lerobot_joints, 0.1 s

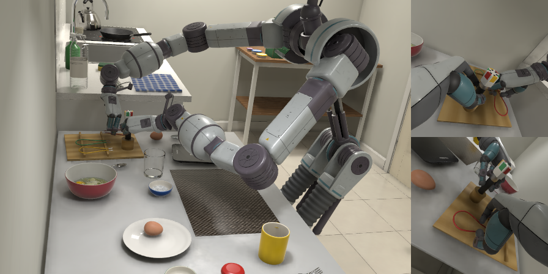R joints 98 43 -100 63 130 -58 -97, 798 -288 31, 10 1 -99, -11 99 0, 8, tips 24 37 133, 26 76 135, 9 54 85. L joints 64 23 -71 101 -3 -51 126, 732 -178 94, 29 -77 -57, -94 -35 0, 8, tips 22 -38 153, 24 -76 155, 9 -56 78. Torso joints 482. Base. Camera 853 1611 808, -23 -90 -37, -97 20 11
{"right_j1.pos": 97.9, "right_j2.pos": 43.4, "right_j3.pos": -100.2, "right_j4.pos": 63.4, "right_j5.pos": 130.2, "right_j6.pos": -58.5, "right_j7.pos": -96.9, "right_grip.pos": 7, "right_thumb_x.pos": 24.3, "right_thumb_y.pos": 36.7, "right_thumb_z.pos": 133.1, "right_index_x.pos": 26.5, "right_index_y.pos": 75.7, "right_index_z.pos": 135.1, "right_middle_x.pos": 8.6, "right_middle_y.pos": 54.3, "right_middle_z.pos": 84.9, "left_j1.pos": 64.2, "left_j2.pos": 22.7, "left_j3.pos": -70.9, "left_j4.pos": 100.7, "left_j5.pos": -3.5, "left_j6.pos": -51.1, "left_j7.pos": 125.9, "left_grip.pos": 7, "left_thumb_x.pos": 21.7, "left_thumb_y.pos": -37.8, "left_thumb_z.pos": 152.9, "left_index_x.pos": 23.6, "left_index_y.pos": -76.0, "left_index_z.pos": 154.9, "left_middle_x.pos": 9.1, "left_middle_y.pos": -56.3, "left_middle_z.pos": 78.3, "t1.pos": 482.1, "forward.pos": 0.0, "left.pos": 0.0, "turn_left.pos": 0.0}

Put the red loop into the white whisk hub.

{"right_j1.pos": 98.0, "right_j2.pos": 43.5, "right_j3.pos": -99.8, "right_j4.pos": 63.3, "right_j5.pos": 130.4, "right_j6.pos": -59.1, "right_j7.pos": -96.8, "right_grip.pos": 4, "right_thumb_x.pos": 24.3, "right_thumb_y.pos": 38.0, "right_thumb_z.pos": 132.9, "right_index_x.pos": 26.5, "right_index_y.pos": 74.1, "right_index_z.pos": 134.6, "right_middle_x.pos": 8.6, "right_middle_y.pos": 54.3, "right_middle_z.pos": 85.7, "left_j1.pos": 64.2, "left_j2.pos": 22.7, "left_j3.pos": -70.9, "left_j4.pos": 100.7, "left_j5.pos": -3.4, "left_j6.pos": -51.1, "left_j7.pos": 125.9, "left_grip.pos": 0, "left_thumb_x.pos": 22.9, "left_thumb_y.pos": -46.7, "left_thumb_z.pos": 150.8, "left_index_x.pos": 24.7, "left_index_y.pos": -67.0, "left_index_z.pos": 152.5, "left_middle_x.pos": 9.1, "left_middle_y.pos": -56.3, "left_middle_z.pos": 78.3, "t1.pos": 482.1, "forward.pos": 0.0, "left.pos": -0.1, "turn_left.pos": 0.0}
